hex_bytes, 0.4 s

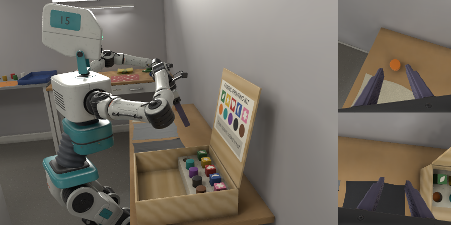R 49 473 1227, 38 93 3, 9 -1 -100, 51. L -1 536 1870, 37 89 27, 59 0 -81, 54. Base. Camera 642, -2 33 94, 100 5 0

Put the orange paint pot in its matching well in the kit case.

8017BB8037FE7F680199580780B86E8248197BF94E800800800
